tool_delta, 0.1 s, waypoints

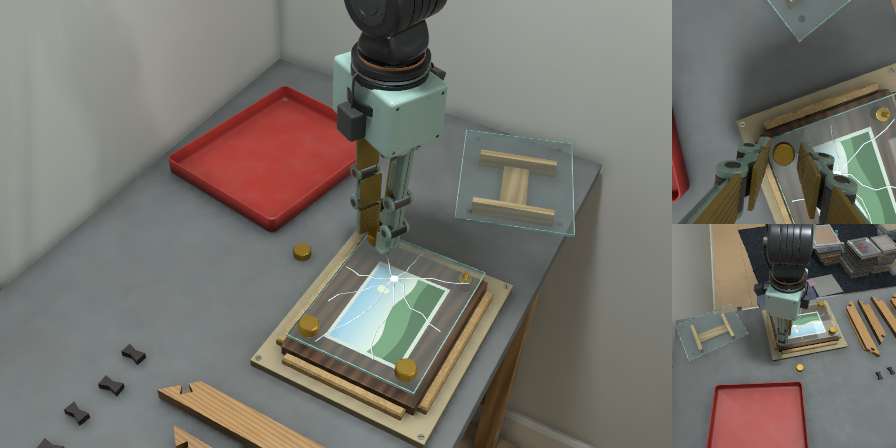R 73 731 795, 0 100 0, 54 0 -84, 34. Camera 808, 2 68 74, 100 -2 0

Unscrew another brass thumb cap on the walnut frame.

R500500500500500541500
